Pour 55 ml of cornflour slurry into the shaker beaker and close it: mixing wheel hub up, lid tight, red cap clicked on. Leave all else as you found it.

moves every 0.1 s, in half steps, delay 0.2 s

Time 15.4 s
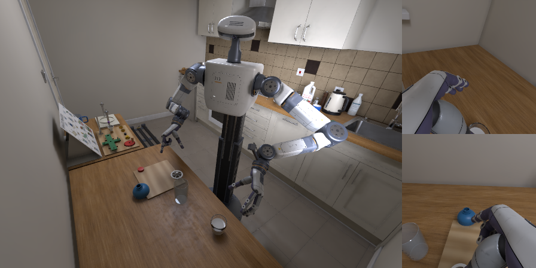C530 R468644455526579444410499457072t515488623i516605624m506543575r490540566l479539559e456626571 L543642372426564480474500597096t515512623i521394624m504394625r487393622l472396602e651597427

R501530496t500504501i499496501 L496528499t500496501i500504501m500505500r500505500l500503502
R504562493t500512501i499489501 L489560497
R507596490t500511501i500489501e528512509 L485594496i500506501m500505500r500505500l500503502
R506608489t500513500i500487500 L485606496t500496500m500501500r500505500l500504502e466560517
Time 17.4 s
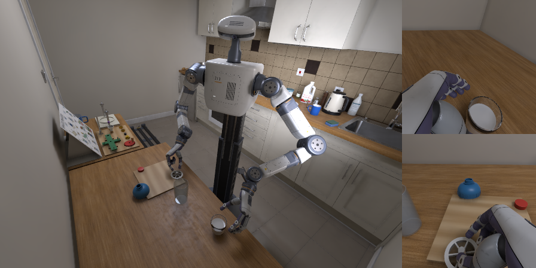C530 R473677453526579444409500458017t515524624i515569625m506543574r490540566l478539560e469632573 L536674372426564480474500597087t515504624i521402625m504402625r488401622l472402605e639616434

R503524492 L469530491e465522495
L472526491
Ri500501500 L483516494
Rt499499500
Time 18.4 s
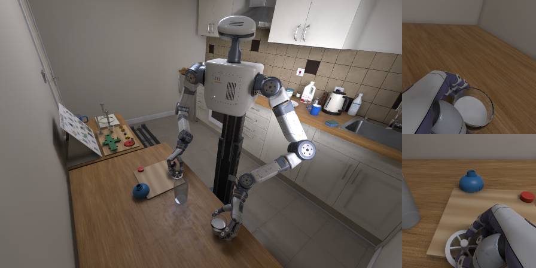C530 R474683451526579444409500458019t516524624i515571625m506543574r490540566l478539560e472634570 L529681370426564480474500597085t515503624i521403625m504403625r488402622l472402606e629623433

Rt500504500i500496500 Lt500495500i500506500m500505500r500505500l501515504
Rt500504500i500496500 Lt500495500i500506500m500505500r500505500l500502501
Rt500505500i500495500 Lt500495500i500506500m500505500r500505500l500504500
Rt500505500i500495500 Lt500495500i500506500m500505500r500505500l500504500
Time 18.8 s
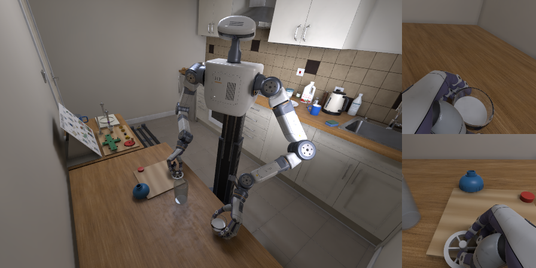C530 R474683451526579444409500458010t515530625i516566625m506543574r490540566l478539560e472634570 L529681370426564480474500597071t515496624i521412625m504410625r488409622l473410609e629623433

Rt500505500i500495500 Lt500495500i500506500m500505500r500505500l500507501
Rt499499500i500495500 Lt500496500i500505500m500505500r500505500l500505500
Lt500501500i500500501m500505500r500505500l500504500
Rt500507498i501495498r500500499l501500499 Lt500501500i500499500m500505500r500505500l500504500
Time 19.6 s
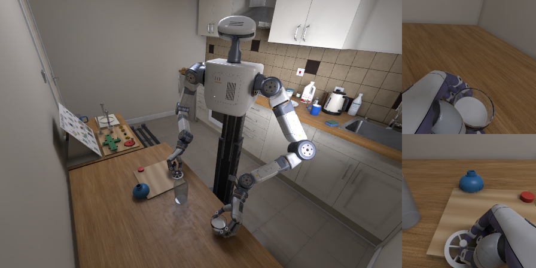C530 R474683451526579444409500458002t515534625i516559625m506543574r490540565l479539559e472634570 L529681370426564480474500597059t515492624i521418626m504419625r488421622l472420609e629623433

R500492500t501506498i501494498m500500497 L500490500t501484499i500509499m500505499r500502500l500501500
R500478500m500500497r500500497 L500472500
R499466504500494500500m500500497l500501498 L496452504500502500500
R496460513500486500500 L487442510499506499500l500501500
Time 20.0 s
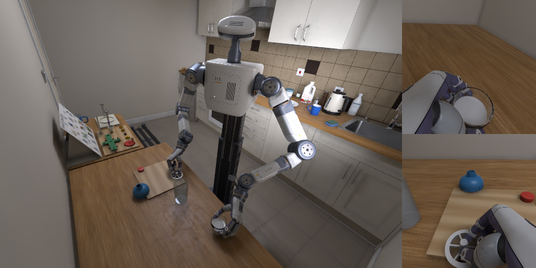C530 R474683451526579444409500458001t515536624i516559625m506544570r490540562l479539556e472634570 L529681370426564480474500597056t515489624i521419625m504418625r488422622l472421609e629623433

R491462520500478500500m500500497r500501499 L470440524497514494500e506474472
R488470522500476500500 L451444539494522489500e493476467
R490480518499478499500 L438452552492528486500e482482467
R494490511r500501499l500501499 L431454556490532484500
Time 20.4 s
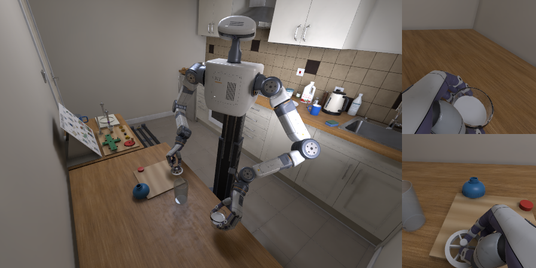C530 R474676453529579446412500453001t515535624i516559625m506544567r490540560l479540553e464630573 L527672372426565482476501597055t515489625i521419625m504419625r488423622l472422609e632619430

L433456557492532486500
L434456556493530484500
L433456557493530484500e457488464
L430456557492532483500e451486461
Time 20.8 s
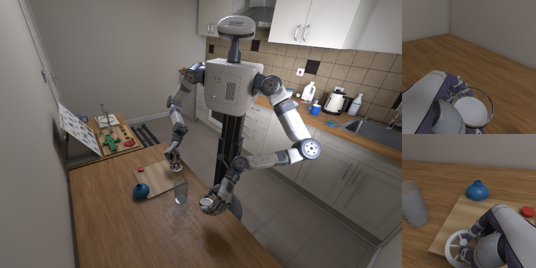C530 R473673456536578449418500442001t515535624i516559625m506544565r490541559l479541553e456624575 L513662383431572493499508600055t515489625i521419625m504419625r488423622l472423609e627617424

L436460551492530486500e451486464
L447468543494524489500
L466478528496516493500
L486488514
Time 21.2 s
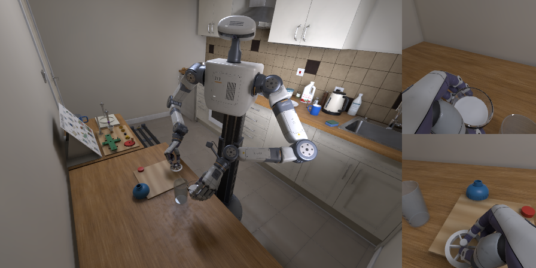C530 R473673456536578449418500443001t515535624i516559625m506544565r490541558l478541552e456624575 L500654395439579503520513597055t515489625i521419625m504419625r488423622l472423609e618614417

hold
hold
hold
hold
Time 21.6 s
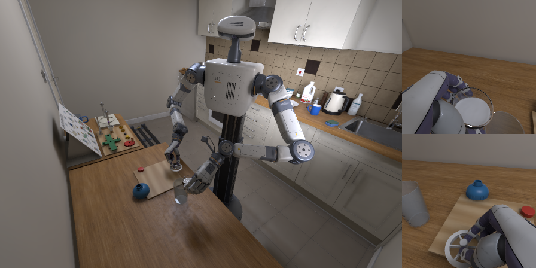C530 R473673456536578449418500443001t515535624i516559625m506544565r490541558l479541552e456624575 L496651399442581505527514595055t515489625i521419625m504419625r488423622l472423609e614614415

hold
hold
hold
hold
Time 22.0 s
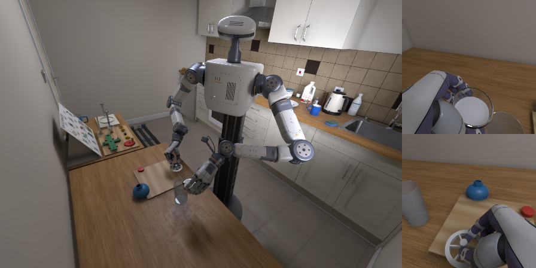C530 R473673456536578449418500443001t515535624i516559625m506544565r490541558l479541552e456624575 L496651398442581505527513595055t515489625i521419625m504419625r488423622l472423609e615614415

L500498500
hold
hold
hold
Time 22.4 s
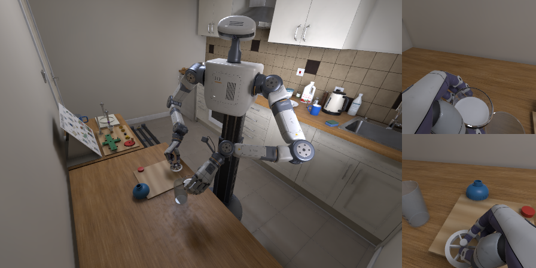C530 R473673456536578449418500443001t515535624i516559625m506544565r490541558l479541552e456624575 L496651398442581505527513595055t515489625i521419625m504419625r488423622l472423609e615614415

hold
hold
hold
hold
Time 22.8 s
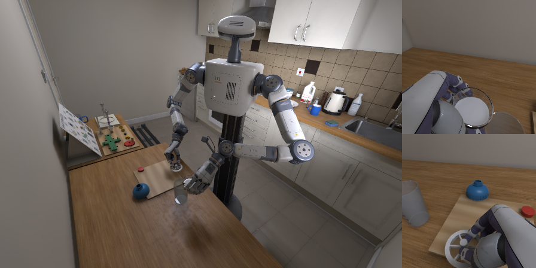C530 R473673456536578449418500443001t515535624i516559625m506544565r490541558l479541552e456624575 L496651398442581505527513595055t515489625i521419625m504419625r488423622l472423609e615614415

hold
L496498504493500493500
L493496507487500487500
L487494510485500484500
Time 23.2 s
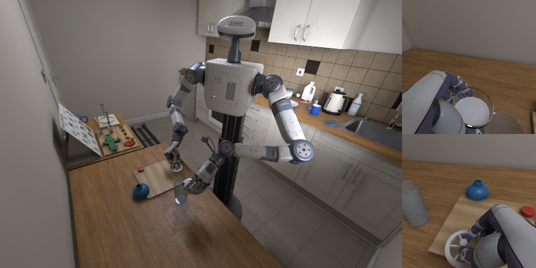C530 R473673456536578449418500443001t515535624i516559625m506544565r490541558l479541552e456624575 L496651398442581505527513595055t515489625i521419625m504419625r488423622l472423609e615614415

L489494511485500481500
L487496513481500477500
L487498513476500473500e448502489
L489506511476500476500e453502492
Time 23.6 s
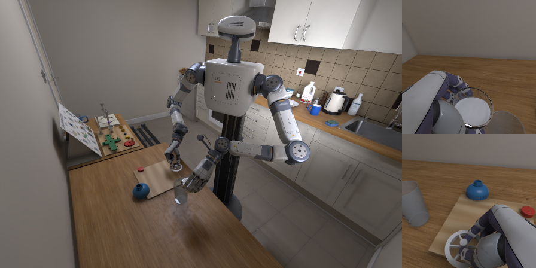C530 R473673456536578449418500443001t515535624i516559625m506544565r490541558l479541552e456624575 L495651400450587498529519594055t515489625i521419625m504419625r488423622l472423609e609615414

L493506504480500480500
L497508503486500483500
L499504501486500483500
L499504504485500484500
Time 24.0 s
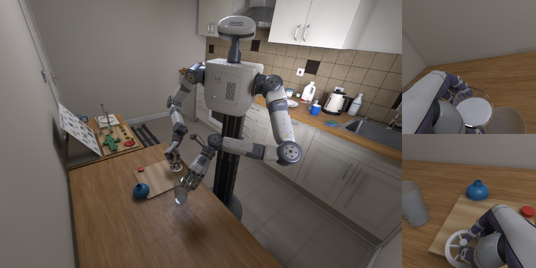C530 R473673456536578449418500443001t515535624i516559625m506544565r490541558l479541552e456624575 L493652401464592484533528590055t515489625i521419625m504419625r488423622l472423609e600615413

L497502503485500484500
L496502504486500486500
Rt502506498r499501500 L497502503485500484500
L497502506485500484500
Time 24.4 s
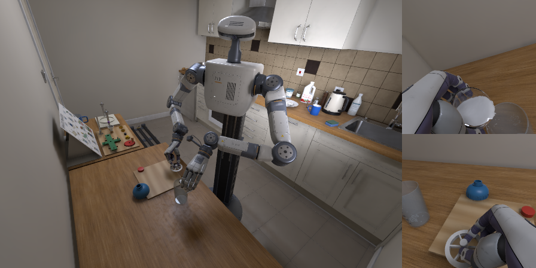C530 R473673456536578449418500443001t515535624i516559625m506544565r490541558l479541552e456624575 L493653401475593475536533587055t515489625i521419625m504419625r488423622l472423609e595616413

L497500503485500484500e472496497
L496500504487500484500t500485498i499509499m501505499r500503499
L496500504486500483500
L494500506486500483500
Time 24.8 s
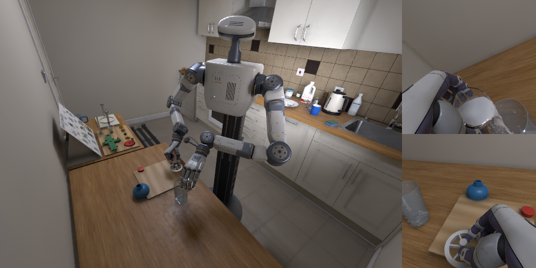C530 R473673456536578449418500443002t516535624i516559625m506544565r490542558l478541552e456624575 L493653402485592465540538583055t515489625i521419625m504419625r488423622l472423609e590616413

L496500504485500484500
L496498504487500487500
L499500504489500489500
hold
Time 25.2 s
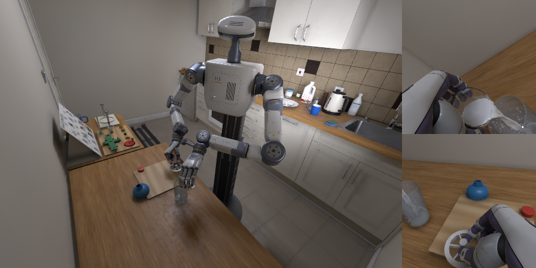C530 R473673456536578449418500443002t516535624i516559625m506544565r490542558l478541552e456624575 L492653402495590456545541579055t515490624i521419625m504419625r487424621l472423609e584616413

hold
hold
hold
hold
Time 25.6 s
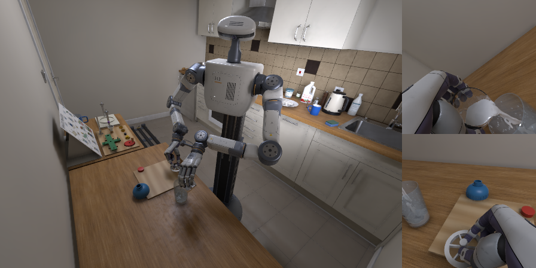C530 R473673456536578449418500443002t516535624i516559625m506544565r490542558l478541552e456624575 L492653402499588452547543577055t515490624i521419625m504419625r487424621l472423609e582616414

L500498500501500501500
L501496499510500510500
L503494497521500521500e533498493
L504494496526500530500
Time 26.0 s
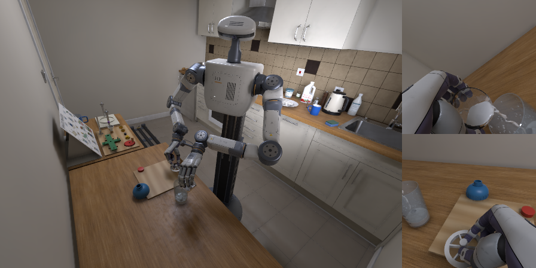C530 R473673456536578449418500443002t516535624i516559625m506544565r490542558l478541552e456624575 L492653402499588452547543577055t515490624i521419625m504419625r487424621l472423609e582616414

L506494494528500531500
L506492497526500530500
Rt500506499 L506492497528500529500e548496498
L510496490528500529500e554494498
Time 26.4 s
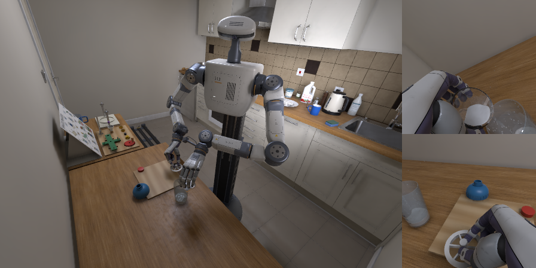C530 R473673456536578449418500443002t516535624i516559625m506544565r490542558l478541552e456624575 L492652402484593466540537584055t515490624i521419625m504419625r487424621l472423609e590616413

L516502485526500530500e562492501
L523512481526500530500
L523516481525500529500
L517512486518500519500
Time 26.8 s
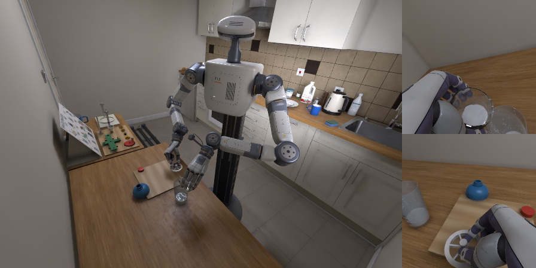C530 R473673456536578449418500443002t516535625i516559625m506544565r490542558l478541552e456624575 L493652401467593482534529589055t515490624i521419625m504419625r487424621l472423609e600615413

hold
hold
hold
hold
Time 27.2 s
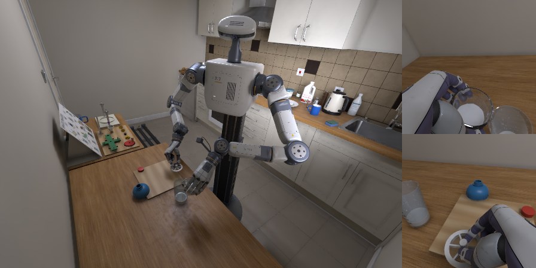C530 R473673456536578449418500443002t516535625i516559625m506544565r490542558l478541552e456624575 L496654398453588496530521593055t515490624i521419625m504419625r487424621l472423609e609615414

hold
R504476485 L519502485500496503500
R507452470 L537506467503492506500
R512432455500500503500 L553518454507484513500
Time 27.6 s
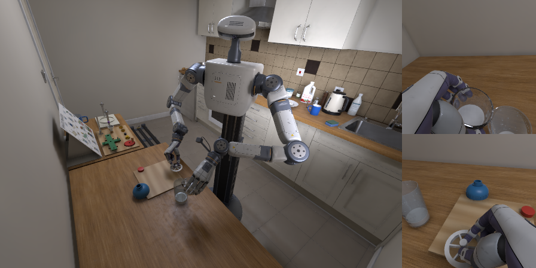C530 R473673456536578449418500443002t516535625i516559625m506544565r490542558l478541552e456624575 L496654399453588495530521593055t515490624i521419625m504419625r487424621l472423609e609615414

R516428448e487522443 L559532451511478520500e555500522
R518434435499500501500e493530426 L560540453511472523500e552506528
R519448425 L560540453511472523500e548508529
R521468415499500501500 L559540454511472523500t499484499m500504500r501501500e542510532
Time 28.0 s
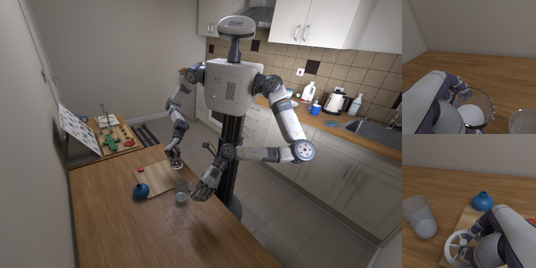C530 R475662448535579449418499443002t516535625i516559625m506544565r490542558l478541552e455627567 L504657391446584494519519596055t515490624i521419625m504419625r487424621l472423609e618614417

R522484411 L560540453511472523500e538510530
R525490408 L560540453514472523500
R524490410499500501500 L559540454514472523500
R524484410 L557542456511472523500
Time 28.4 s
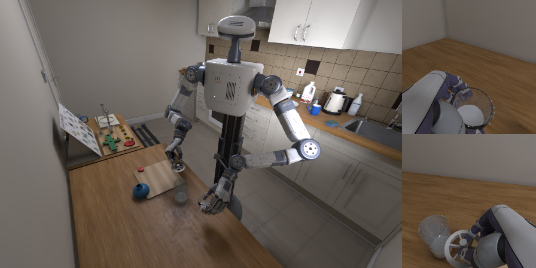C530 R479654432534579448418498443002t516535625i516559625m506544565r490542558l478541552e457635549 L515665381435575489498512599055t514489624i521419625m504419625r488423621l472423609e627616423

R521482418499500501500 L550544460510474519500
R516494442 L534544472507482513500
R509510469 L519540485504492507500t502485498r500502500e494514514
R502514490 L506536497e490512510
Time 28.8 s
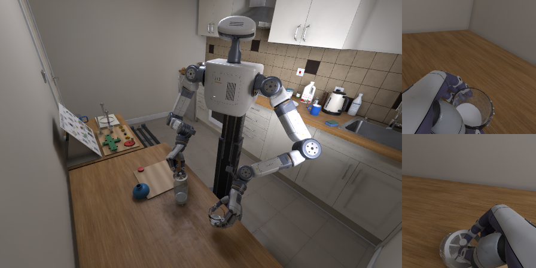C530 R483652415534579448418497443002t516535625i516559625m506544565r490542558l478541552e462639531 L526673372427566482478502598055t514489625i521419625m504419626r488423621l472423609e631619429

R499506499 L501530501e490510507
L500518503e491508506
Le496504501
hold
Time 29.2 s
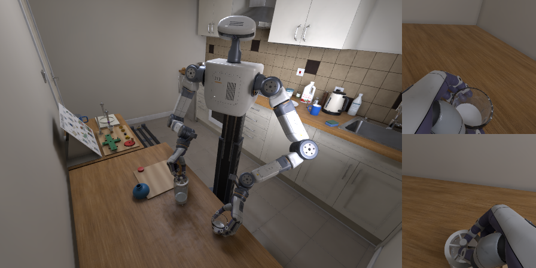C530 R484653411534579448418497443002t516535625i516559625m506544565r490542558l478541552e464639527 L529680370426564481475499597055t515489624i521419625m504419626r488423622l472423609e630622432

hold
hold
hold
R499510501 L500502500t500492500i500504500m500502500r500501500
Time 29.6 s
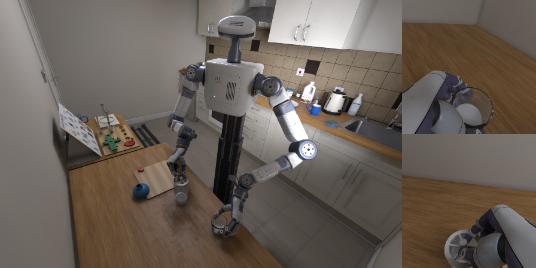C530 R484653411534578448418497443002t516535625i516559625m506544565r490542558l478541552e464640527 L529681370426564481475500597055t515489624i521419625m504419626r488423622l472423609e630622432

R499518501 Lt500501500i500501500m500501500r500501500
R499522501501500501500 Lt500502500i500498500m500498500r500498500l500498500
R500518500e496498501 Lt500504500i500496500m500495500r500495500l500495500
R500514500 Lt500509500i500489500m500489500r500488501l500487499
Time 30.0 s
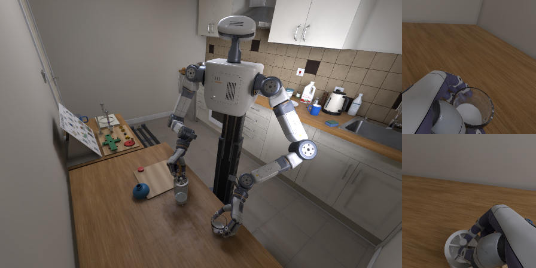C530 R484655411534578448418497443002t516535625i516559625m506544565r490542558l478541552e465640528 L529681370426564481475500597056t515490624i521419625m504419626r488423622l472423609e630622432

R499514499 Lt500520499i500479500m500479500r500479500l500477494
Lt500516499i500483499r500481499
Li500490499m500489499r500486499
Rt499507498 Lt500501500r500492499
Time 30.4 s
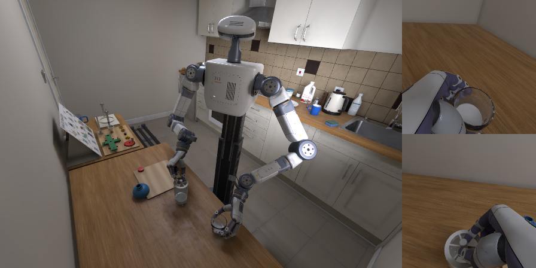C530 R484658411533579448418497443002t516535625i516559625m506544565r490542558l478541552e464640528 L529681370426564481475500597079t515501625i521407626m504407626r488412623l472409608e630622432

Lr500496500
hold
hold
hold
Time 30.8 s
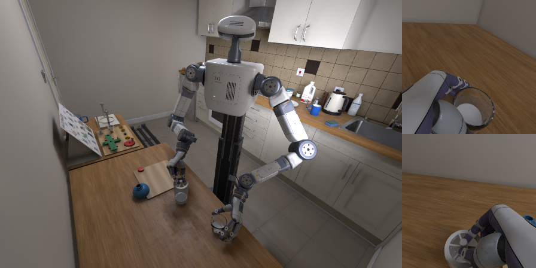C530 R484659411533579448418497443002t515535625i516559625m506544565r490542558l478541552e464640528 L529681370426564481475500597096t515510624i521397625m504397625r488397621l472398603e630622432

Rt500505499i501495499 L518480504
R500500500t500502500i500498500 L538460510
Rt500499500i500501500 L551438518500502503500e567450497
R501498501t500497500i499503500 L542430526501508507500e568440495
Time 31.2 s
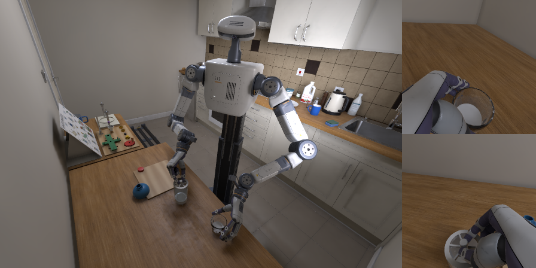C530 R484659411533579448418497443002t515535625i516559625m506544565r490542558l478541552e464640528 L529680371426564481475500597096t515509624i521397625m504396625r488396621l472398603e631621432

Rt500495500i500505500 L511424531501520513500e554446492
R499494499t500482499i500517499m500500502r500500502l500498502 L475428535501528518500e533460491
R492476500501496501500t500473500i500527500l500499504 L450446540501532521500e510484493
R482456498501490504500t500465500i499534500m500500507r501497504 L439462543503534523500e494500497
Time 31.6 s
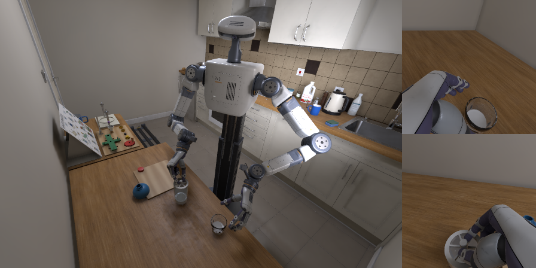C530 R484658411533579448418497443006t515533625i515562626m506544565r490542558l478541552e464640528 L537667375422561485480498598096t515509624i521397625m504396625r488396621l472398603e643611431

R459458501504480507500t500471499i500528499r500498504l500500503 L430480549501534524500e483520503
R442472503507468510500t500481498i500516498m500500506 L426492550501534524500e472536508
R429484505508462511500r500500502l500500502 L427510551503534523500e462552521
R425488503508460514500r500500502 L429520547503534523500e453562529
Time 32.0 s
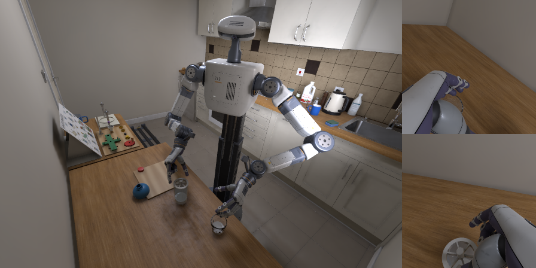C530 R482653411534580450421496439052t515502626i515594626m506544570r490540562l478540556e458637527 L527658383414550502500496600096t515509624i521397625m504396625r488396621l472398603e643610430

R425492503508460514500 L433536543503534523500
R428494503508460514500r500500502l501500501 L439550540503532523500
R428498503508462514500r500501501 L450554535501528518500
R428500503508462514500l501499501 L460550528501522516500
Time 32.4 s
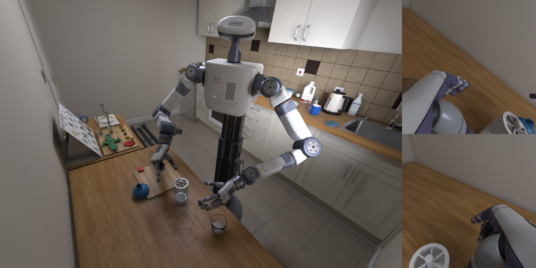C530 R467650412537586466442493419069t515489624i515604624m506544574r490540565l478540558e439624528 L511661395410534526527497596096t515509624i521397625m504396625r488396621l472398603e634622435

R431508503510462513500 L479530515500514508500
R436514503510462513500 L491512506
R443522502507460513500
R449530502508460514500
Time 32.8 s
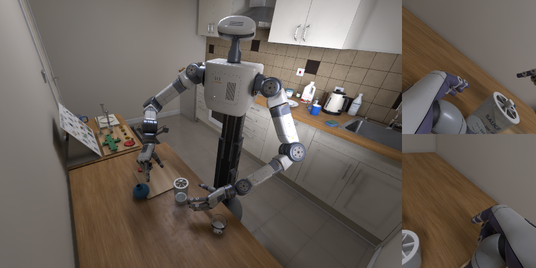C530 R454650414536591479463494407070t515489623i515604624m506544574r490540566l479540559e427612527 L503669401412525540541500591096t515509624i521397625m504396625r488396621l472398603e622631441

R453540501508460514500
R458548502508462514500
R460556502508462514500
R465560501508460514500
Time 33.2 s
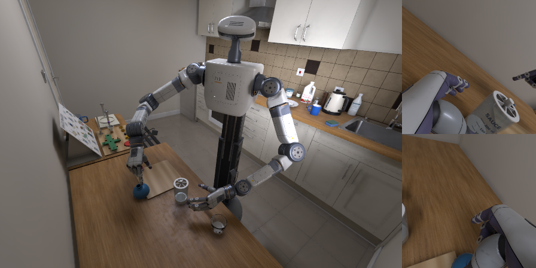C530 R441656415530595496492498400070t515489623i515604624m506544574r490540566l479539559e424606523 L503669401412524541543500591096t515509624i521397625m504396625r488396621l472398603e622631440

R469558500508462514500
R473548498507468513500
R484530501503482509500
R493512501501492504500
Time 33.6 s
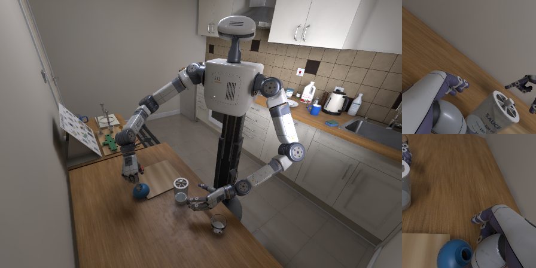C530 R433668415521597508518504402070t515489623i515604624m506544574r490540566l479539559e426607515 L503669401412525541542500591096t515509624i521397625m504396625r488396621l472398603e622631440

hold
R500498500500500500500
R500500500
Rm500500501
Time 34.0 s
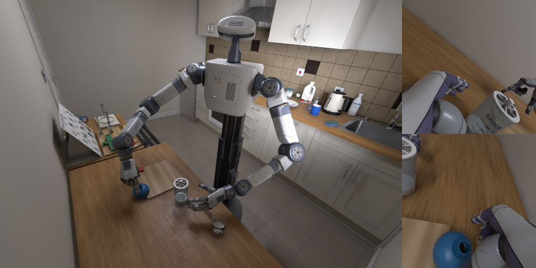C530 R431671416516598511527507404070t515489623i515604624m506544574r490540566l479539559e427607511 L503669401412525541542500591096t515509624i521397625m504396625r488396621l472398603e622631440

Ri502501500m499501512r500499505l500499501
Rt500499500i504502500m498509532r499501525l501497513
Ri505502500m498538547r497527551l499509538
Rt500499500m498559539r497556550l495542547
